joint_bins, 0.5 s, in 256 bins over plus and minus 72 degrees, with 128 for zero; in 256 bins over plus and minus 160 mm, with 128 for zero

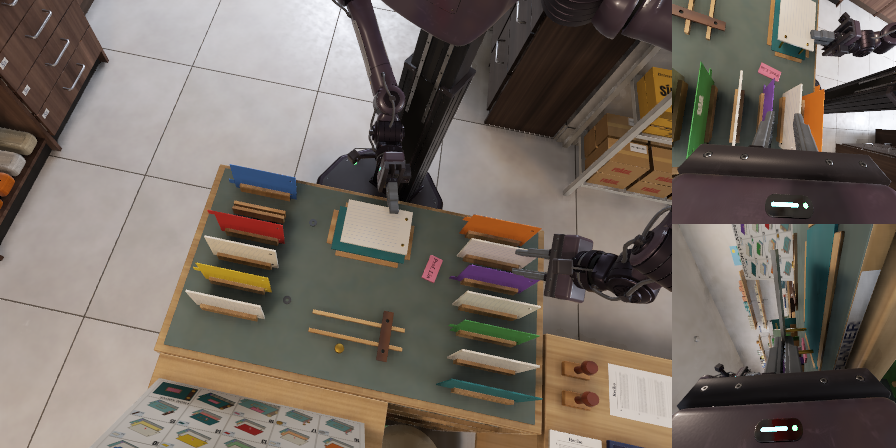R joints -15 5 -59 72 20 31 -90, 309 170 60, 75 66 0, 0 0 -100, 3. L joints 60 100 -89 97 -63 37 31, 288 443 177, 0 -58 -82, -82 -46 33, 26. Torso joints 905. Base. Camera 770 324 988, -34 -22 -91, -65 76 6

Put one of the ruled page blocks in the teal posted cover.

128 128 128 128 128 128 128 0 124 128 121 124 141 128 123 61 128 128 128 128
